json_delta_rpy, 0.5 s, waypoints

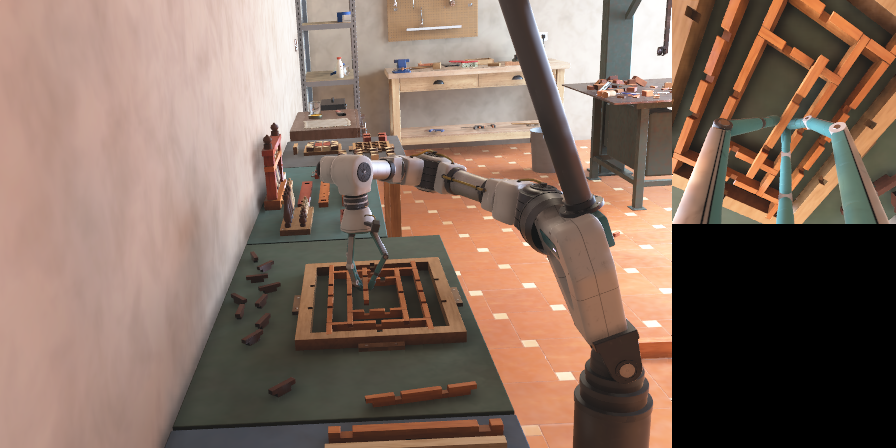R 540 -236 46, -4 4 -100, 100 1 -4, 6, tips 0 -13 198, 4 6 197, -4 6 196. Base. Camera 549 1380 710, 3 -96 -29, -100 -1 -6

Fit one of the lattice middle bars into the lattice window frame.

{"arm": {"position": {"x": 3.0, "y": -1.8, "z": -12.9}, "rotation": {"roll": 0.0, "pitch": 0.0, "yaw": 0.2}, "grip": 0.11, "thumb": {"thumb_x": 0.0, "thumb_y": 23.2, "thumb_z": -9.4}, "index": {"index_x": -20.7, "index_y": -15.7, "index_z": -11.0}, "middle": {"middle_x": 20.0, "middle_y": -15.6, "middle_z": -11.0}}, "base": {"forward": -0.1, "left": 0.0, "turn_left": 0.0}}
